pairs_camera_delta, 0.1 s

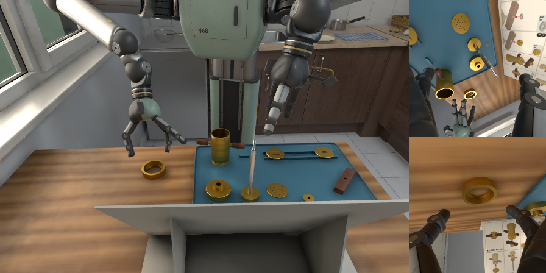R -162 37 752, 13 99 -1, 99 -13 4, 86, tips 0 -53 145, 23 102 129, 0 51 146, -23 102 129. L 157 -34 592, -24 92 31, -35 22 -91, 126, tips 0 76 145, 23 -101 131, 0 -74 147, -23 -101 131. Base. Camera 505, -3 -84 -55

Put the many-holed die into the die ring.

R: position x=+0 y=+0 z=+0 grip=-1 thumb thumb_x=+0 thumb_y=+0 thumb_z=+0 index index_x=+0 index_y=+0 index_z=+0 middle middle_x=+0 middle_y=+0 middle_z=+0 ring ring_x=+0 ring_y=+0 ring_z=+0 | L: position x=+16 y=+1 z=-12 rotation rx=-0.7 ry=-4.3 rz=-7.1 thumb thumb_x=+0 thumb_y=+0 thumb_z=+0 index index_x=+0 index_y=-2 index_z=-2 ring ring_x=+0 ring_y=-2 ring_z=-2 | base forward=+0 left=+0 turn_left=+0.0
